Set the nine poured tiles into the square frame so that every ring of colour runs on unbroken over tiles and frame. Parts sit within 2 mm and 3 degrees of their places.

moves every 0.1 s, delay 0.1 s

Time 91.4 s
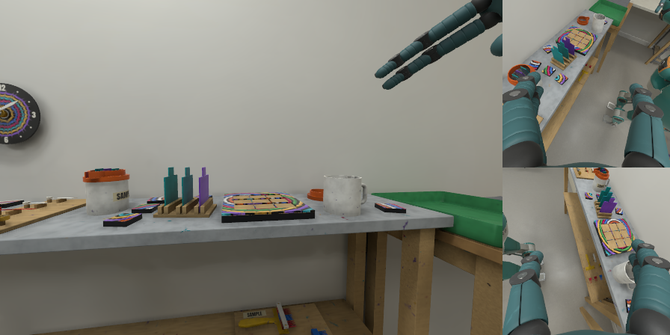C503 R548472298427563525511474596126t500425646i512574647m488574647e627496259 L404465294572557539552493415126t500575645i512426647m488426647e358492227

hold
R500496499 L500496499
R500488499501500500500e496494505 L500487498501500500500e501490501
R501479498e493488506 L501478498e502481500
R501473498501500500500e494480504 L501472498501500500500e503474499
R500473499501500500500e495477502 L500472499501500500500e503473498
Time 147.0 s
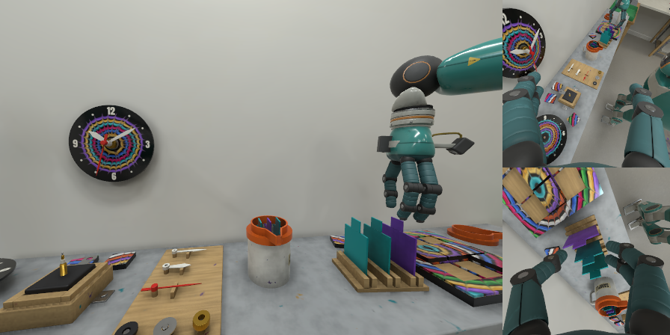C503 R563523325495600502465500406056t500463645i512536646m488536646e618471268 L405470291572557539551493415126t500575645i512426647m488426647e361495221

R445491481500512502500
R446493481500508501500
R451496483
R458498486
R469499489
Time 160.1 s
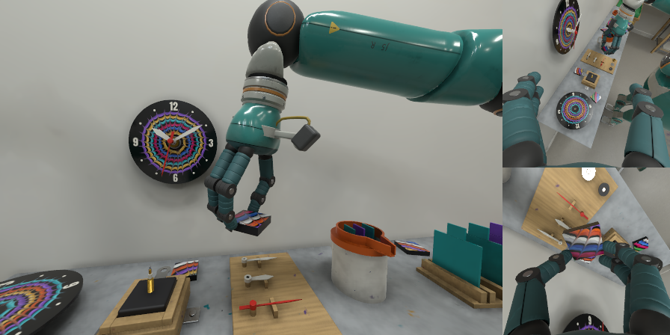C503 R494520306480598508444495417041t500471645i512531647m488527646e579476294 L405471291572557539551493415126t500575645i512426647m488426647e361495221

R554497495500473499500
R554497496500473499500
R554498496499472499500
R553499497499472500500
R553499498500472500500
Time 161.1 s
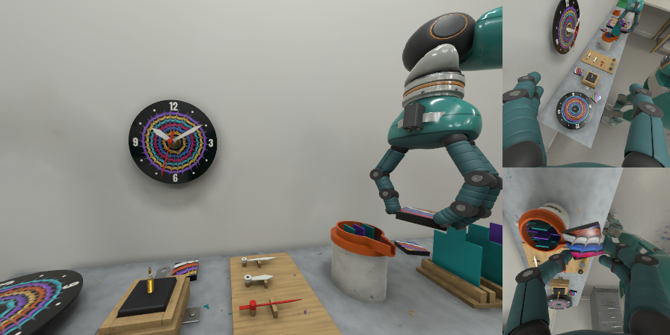C503 R554518302484598487544495410041t500471645i512531647m488527646e621471264 L405471291572557539551493415126t500575645i512426647m488426647e361495221

R556503503500473500500
R556504504500474500500
R556504504500474499500
R556505505500474499500
R557506507500476499500
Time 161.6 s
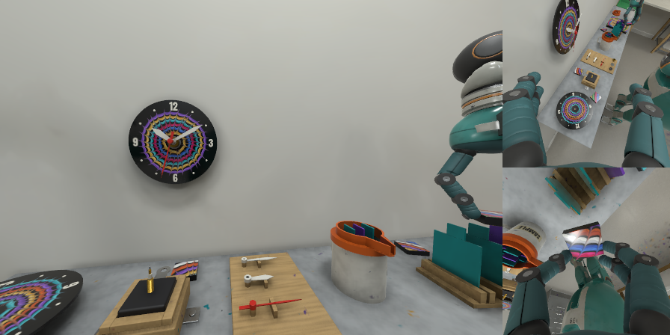C503 R585520304492598480582495443041t500471645i512531647m488527646e628466251 L405471291572557539551493415126t500575645i512426647m488426647e361495221

R558508509500477499500
R558511510500478499500
R559514511501480499500
R557519512501482500500
R552525513500485500500
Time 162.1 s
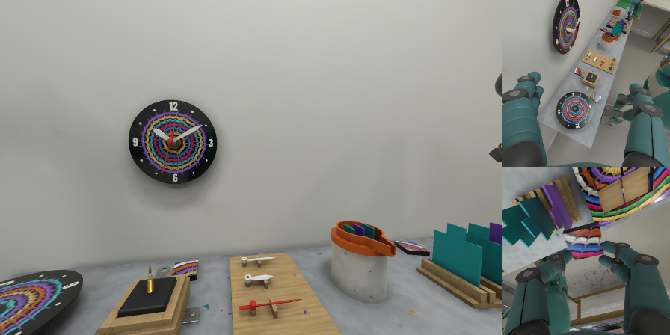C503 R618525309501598479598495481041t500471645i512531647m488527646e630466247 L405471291572557539552493415126t500575645i512426647m488426647e361495221

R534533510500490499500
R516538506501494499500
R505534503501497499500
R500524502
R499513501
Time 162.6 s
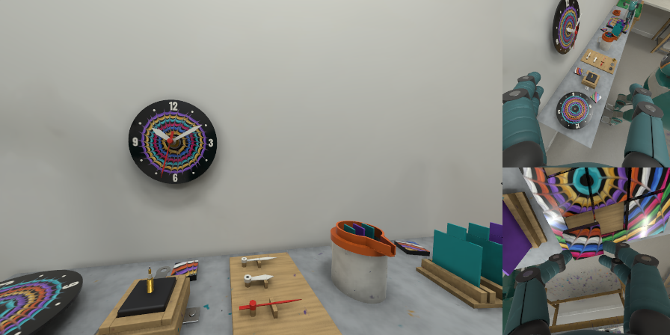C503 R634542313504598480600495498041t500471645i512531647m488527646e629474250 L405471291572557539552493415126t500575645i512426647m488426647e361495221

hold
hold
hold
hold
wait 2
R499507501501499500500
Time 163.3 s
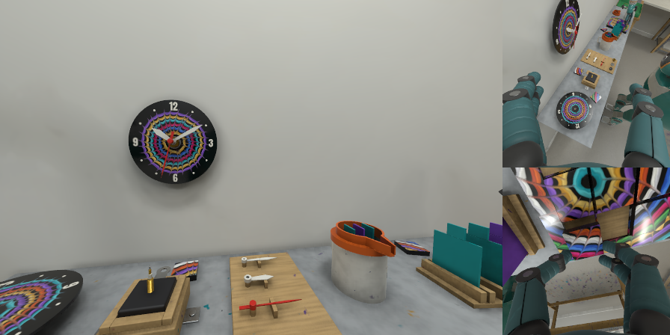C503 R634546313505598480600495498041t500471645i512531647m488527646e629475251 L405471291572557539552493415126t500575645i512426647m488426647e361495221

R498512501e500501499
R498511501501500499500e500501500
R499507501
R500504500
Rt500502500i500496499
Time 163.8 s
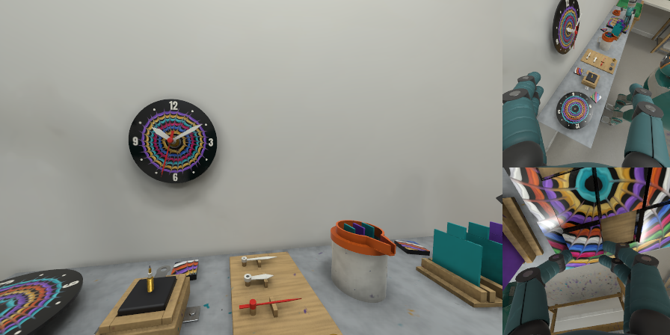C503 R633550313506598482600494498041t500471645i512531647m488527646e629476251 L405470291572557539551493415126t500575645i512426647m488426647e361495221

Rt500501500i500498500
Rt500499500i500501500m500501500
R500499500t500498500i500503500m500503500
Rt500497500i500504500m500504500
Rt500496500i500504500m500505500
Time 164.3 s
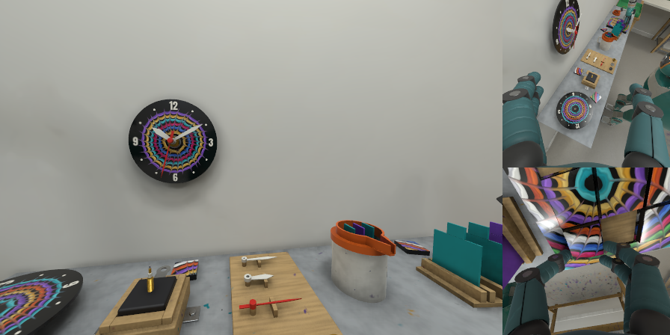C503 R633550313506598482600494498044t500469645i512533647m488528646e629476251 L405470291572557539551493415126t500575645i512426647m488426647e361495221

Rt500495500i500502500m500506500
hold
R500499500t500496500i500502500m500505501
R500493500
R499486499m500503500
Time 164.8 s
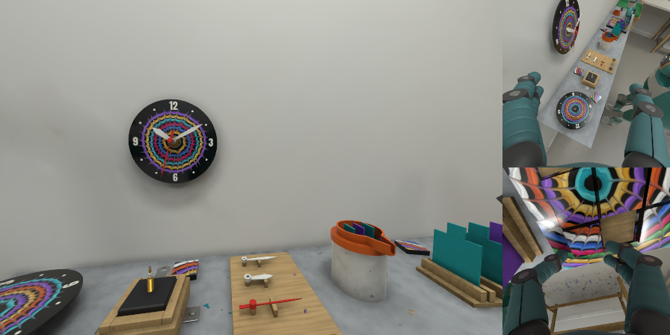C503 R633549313506598481600494498055t500463645i512536647m488535647e629476251 L405470291572557539551493415126t500575645i512426647m488426647e361495221

R492474497502496500500
R482465494503492500500
R467465489504490500500
R454470485505488501500
R447477484506487501500
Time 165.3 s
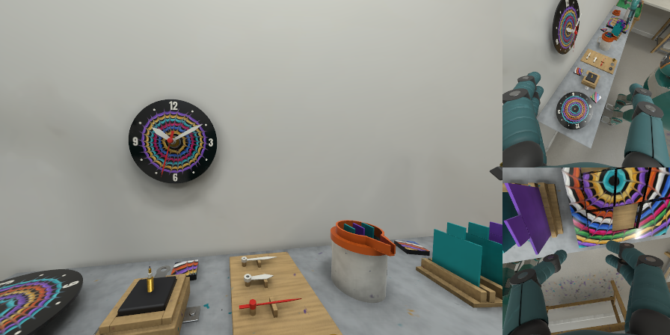C503 R622534310508599488599493510058t500462645i512537647m488537646e631466245 L405470291572557539551493415126t500575645i512426647m488426647e361495221

R444482484506487501500
R442487485505486501500
R442490486506486502500
R442493486506486503500
R441494486506485503500
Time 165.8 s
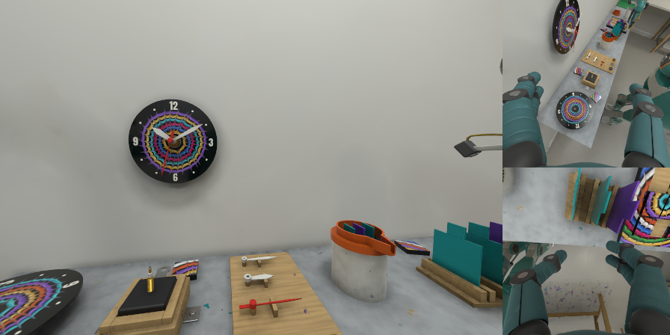C503 R591525301508600502593492535058t500462645i512537647m488537646e630458240 L405470291572557539551493415126t500575645i512426647m488426647e361495221

R441496487506485503500e497514519
R441497488506485503500
R441499489505484504500
R442500489505484504500
R442501489505484505500
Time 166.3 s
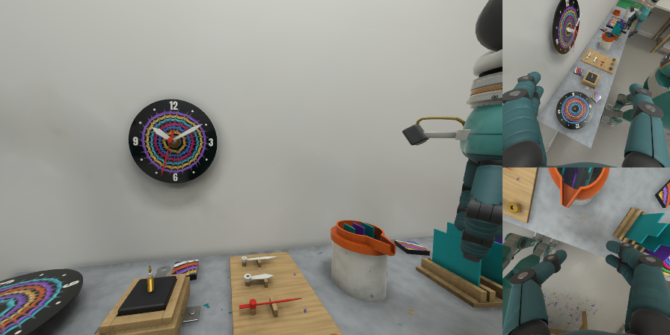C503 R558523295500599515580491560058t500462645i512537647m488537646e628467252 L405470291572557539551493415126t500575645i512426647m488426647e361495221

R442502490505484505500e472525542
R443503491505484505500e466522541
R442503491505484505500e461522540
R442505491504484506500e457522537
R442506492504484506500e455521532
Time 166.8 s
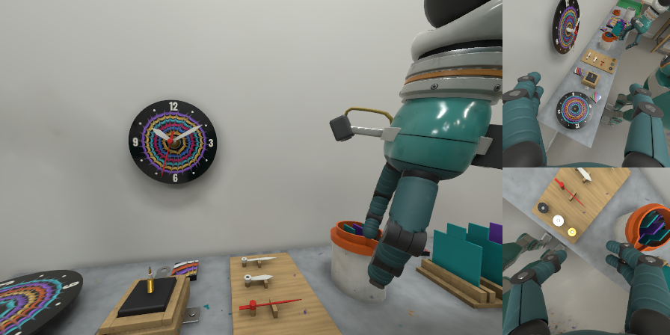C503 R526525289485596522558491581058t500462645i512537647m488537646e611482276 L405471291572557539552493415126t500575645i512426647m488426647e361495221

R442507492504484506500e454520528
R441506493504484506500e454517523
R442509493503485507500
R443509494503485507500
R442511495503485507500
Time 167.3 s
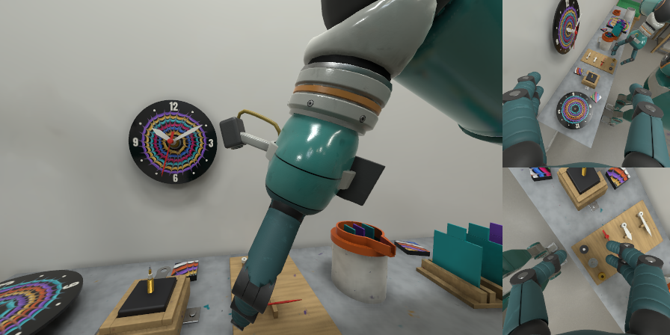C503 R493529285467592521533490594058t500462645i512537647m488537646e585492291 L405471291572557539552493415126t500575645i512426647m488426647e361495221

R442511496502485507500
R442513496502486506500
R443514497502486506500
R443517498501486507500
R446520499500487506500
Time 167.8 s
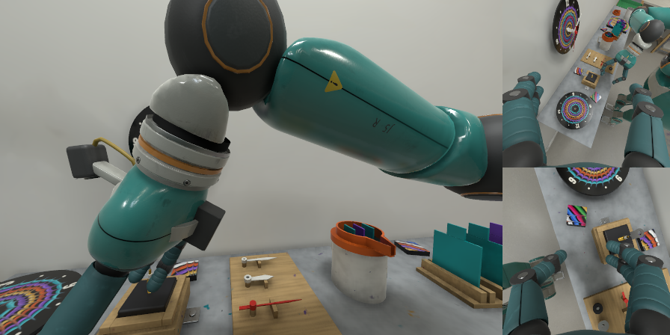C503 R460535282452587513507489599058t500462645i512537647m488537646e561500294 L405471291572557539552493415126t500575645i512426647m488426647e361495221

R454521500500490505500
R462521501500492505500
R476521501500494504500
R487518501500495503500
R495511501
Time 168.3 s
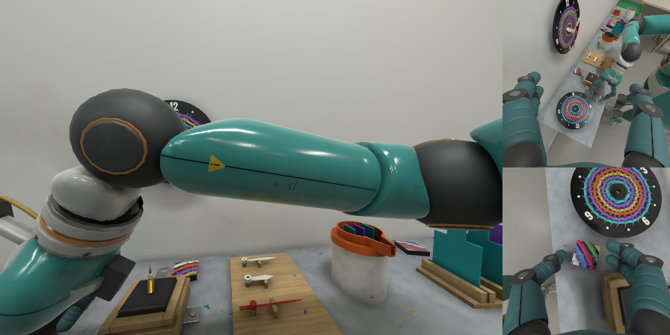C503 R440547282444583504491489599058t500462645i512537647m488537646e546507292 L405471291572557539552493415126t500575645i512426647m488426647e362495221

hold
hold
hold
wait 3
R500508500
R500515501501499500500
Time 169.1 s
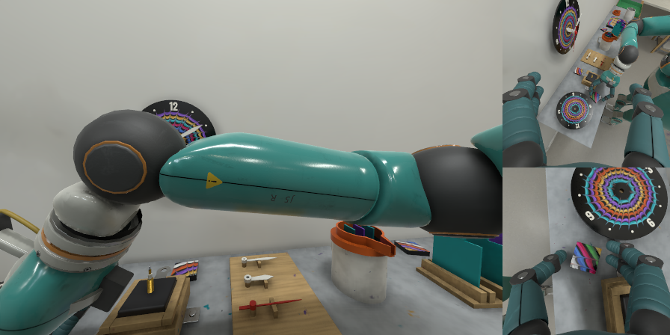C503 R439548282443582504490489599058t500462645i512537647m488537646e546508291 L405471291572557539551493415126t500575645i512426647m488426647e361495221

R500514501
R500509500t500504500i500496500m500496500
R500505499t500512500i500488500m500488500
R500503500t500512500i500488500
Rt500505500i500497499m500497500
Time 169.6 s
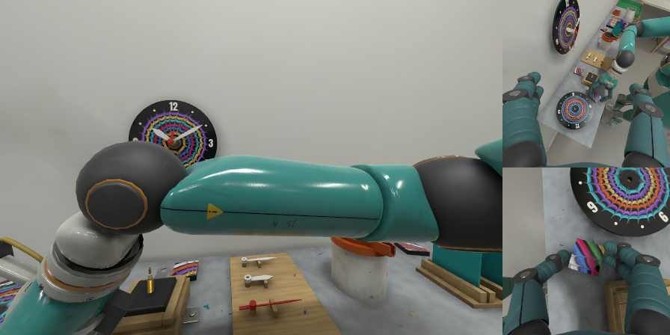C503 R439554282443582504489488599046t500468646i512531647m488531647e546511290 L405471291572557539551493415126t500575645i512426647m488426647e361495221

Rt500502499i500500499m500498499
R500502501
Rt500504499i500497500m500495499
R500500501
R500495501
R501486501
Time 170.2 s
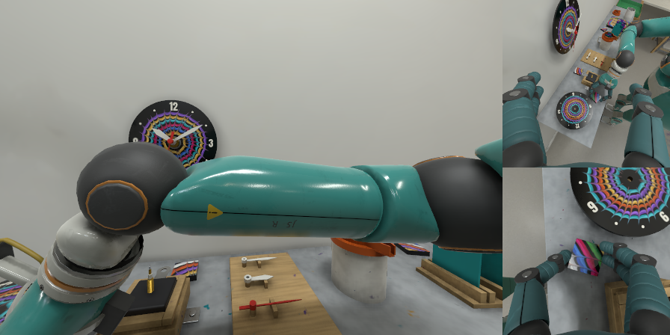C503 R439554282443582504489488599042t500469645i512527646m488531646e546511290 L405471291572557539551493415126t500575645i512426647m488426647e361495221

R508473502500502500500
R518464505500504500500
R533463510500506500500e528485508
R545466513500507500500
R552472515499508500500
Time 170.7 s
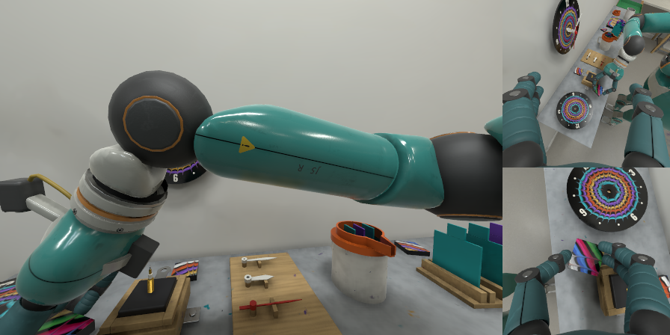C503 R447539285443582507495488599041t500470645i512525646m488531646e553504293 L405471291572557539551493415126t500575645i512426647m488426647e362495221

R554476516500508500500
R555481516500508500500
R557484516499508500500
R558486516499508500500
R557488516500508499500
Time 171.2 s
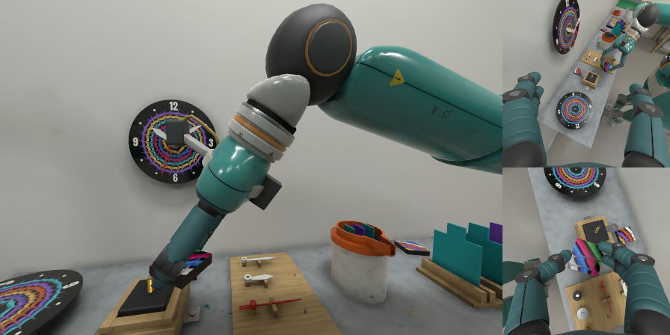C503 R477527294444582516511488599041t500470645i512525646m488531646e582497291 L405470291572557539551493415126t500575645i512426647m488426647e361495221

R557489517500509499500
R558490517500509500500
R558492517500509500500
R559493517500509500500
R558494517500509500500
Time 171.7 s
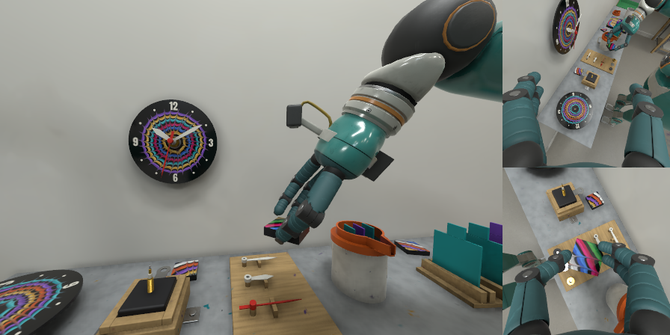C503 R510521303448582525527488596041t500470645i512525646m488531646e612487274 L405470291572557539551493415126t500575645i512426647m488426647e361495221

R558495518500510500500
R558496518500510499500
R559497517500510499500
R559498517500509500500
R558498517500509500500
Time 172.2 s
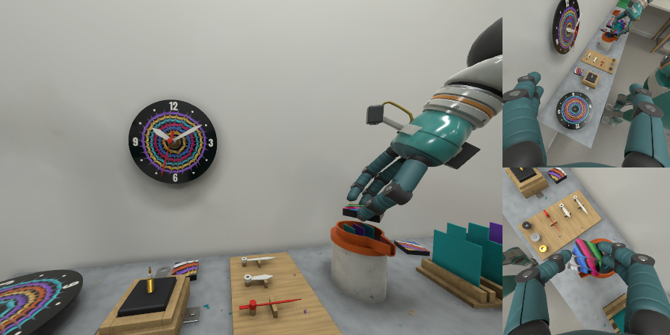C503 R542519313454582534544488589041t500470645i512525646m488531646e630470249 L405470291572557539551493415126t500575645i512426647m488426647e361495221

R558499517500510500500
R558500518500510500500
R559501518501510499500
R559502517501509499500
R559504517500509500500
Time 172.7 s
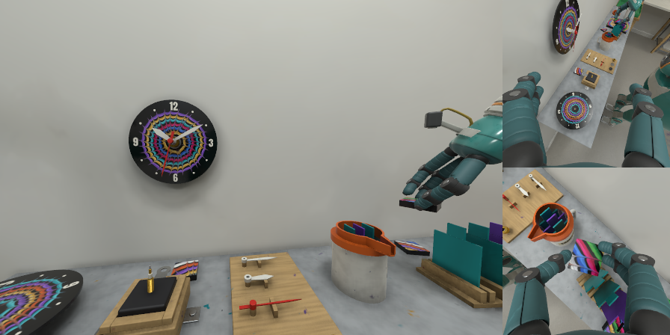C503 R575519323461582542560488579041t500470645i512525646m488531646e629450234 L405470291572557539551493415126t500575645i512426647m488426647e361495221

R558505517500509500500
R558506517500509500500
R558508517500509500500
R558510517500509499500
R558511517500509499500
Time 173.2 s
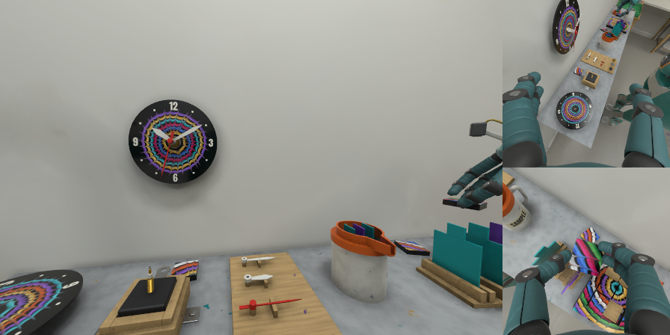C503 R607522333468582548572488568041t500470645i512525646m488531646e630450233 L405470291572557539551493415126t500575645i512426647m488426647e361495221

R557514517500509500500
R556517516500509500500
R555521516500508499500
R552524516500508499500
R543527513500507500500
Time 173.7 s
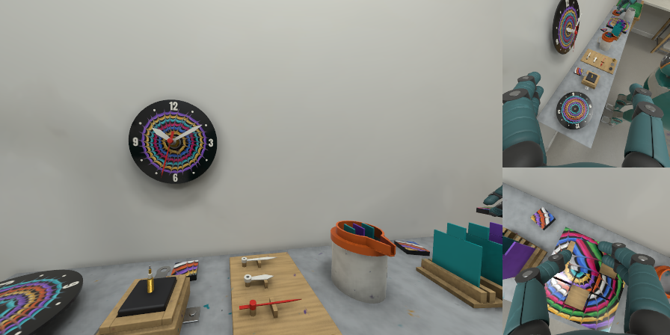C503 R639531342476582552582488556041t500470645i512525646m488531646e632467241 L405470291572557539552493415126t500575645i512426647m488426647e361495221

R532529510501506499500
R519526507501505499500
R509521504500503499500
R504512502
hold
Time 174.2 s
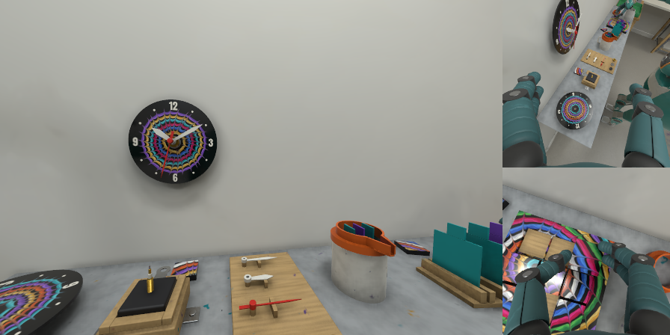C503 R654545347481582554587488548041t500470645i512525646m488531646e629483251 L405470291572557539552493415126t500575645i512426647m488426647e361495221

R500499500
hold
hold
hold
hold
R500506499501501500500
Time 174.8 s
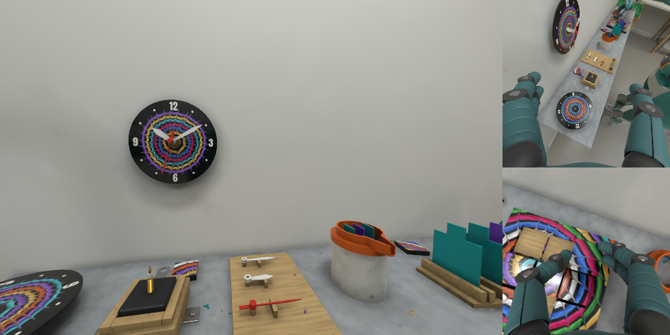C503 R654546347482582554587488547041t500470645i512525646m488531646e629484251 L405470291572557539551493415126t500575645i512426647m488426647e361495221

R500512498
R500512498501501500500
R500508500
hold
R500502500t500502500m500496500
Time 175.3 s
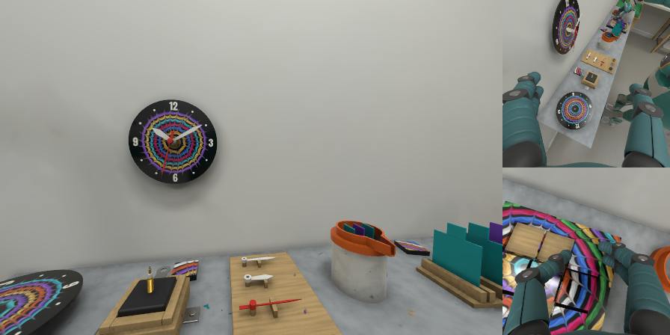C503 R654550346483581556588487546041t500470645i512525646m488531646e629485250 L405470291572557539551493415126t500575645i512426647m488426647e361495221

R500500500t500501500m500499500
Rt500499500i500501500m500501500
R500499500t500498500i500503500m500502500
Rt500496500i500504500m500503500
Rt500495500i500509500m500505500
Rm500502500
